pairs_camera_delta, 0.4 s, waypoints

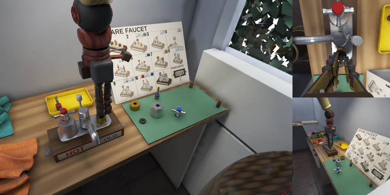R -139 32 550, -8 78 63, -53 -57 63, 13. Camera 1350, 9 -78 -62

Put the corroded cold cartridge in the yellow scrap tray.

position x=+0 y=+0 z=+0 grip=-13
